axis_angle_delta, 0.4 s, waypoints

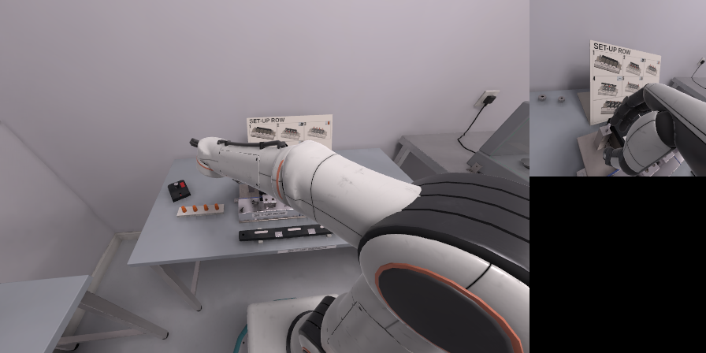R 573 169 978, 30 9 -95, 68 -72 14, 43, tips 21 34 177, 34 99 178, 9 99 178, -14 57 94, -30 56 84. Base. Head -6 42. Camera 24 148 1457, 74 -8 -67, -10 -99 0

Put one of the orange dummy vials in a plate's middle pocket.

position: -2.3 7.0 -3.6; rotation: -0.24 0.22 0.95 25.3; gripper: 4.4; thumb: 0.0 0.0 0.0; index: 0.0 -0.1 0.0; middle: 0.0 0.0 0.0; ring: 0.0 0.0 0.0; little: 0.0 0.0 0.0
base: 0.0 0.0 0.0
